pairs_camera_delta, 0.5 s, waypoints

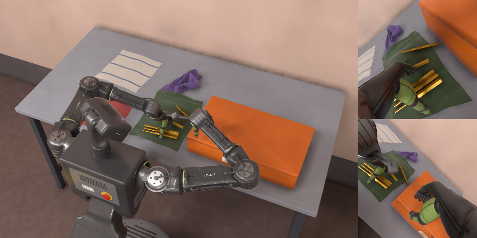R 84 50 1821, -1 66 75, 21 -73 65, 36, tips 15 21 124, 21 73 125, 4 72 126, -12 73 121, -27 75 109. L -64 56 2025, 1 80 60, -38 56 -74, 96, tips 15 12 123, 21 -106 124, 4 -106 126, -12 -107 122, -27 -102 103. Base. Camera 1562, -2 -67 -74

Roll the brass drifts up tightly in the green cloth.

R: position x=+0 y=+0 z=+0 grip=-1 thumb thumb_x=+0 thumb_y=+0 thumb_z=+0 middle middle_x=+0 middle_y=+0 middle_z=+0 ring ring_x=+0 ring_y=+1 ring_z=+0 little little_x=+0 little_y=-1 little_z=+0 | L: position x=+13 y=-20 z=+18 rotation rx=+0.0 ry=+0.1 rz=-0.1 thumb thumb_x=+0 thumb_y=+0 thumb_z=+0 index index_x=+0 index_y=-1 index_z=+0 middle middle_x=+0 middle_y=+0 middle_z=+0 ring ring_x=+0 ring_y=+1 ring_z=+0 little little_x=+0 little_y=-2 little_z=-1 | base forward=+0 left=+0 turn_left=+0.0
